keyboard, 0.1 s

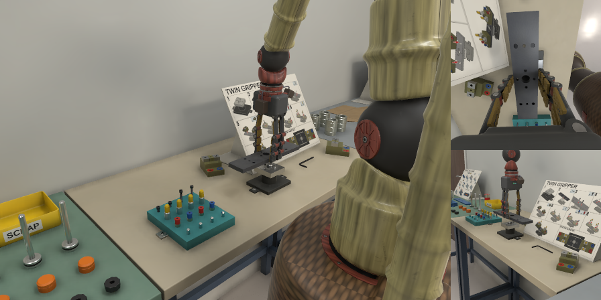R 128 394 956, -1 100 1, 68 2 -73, 57. Camera 504, 0 38 93, 100 -1 0

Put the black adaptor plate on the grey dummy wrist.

> d2 f4 s1 x10
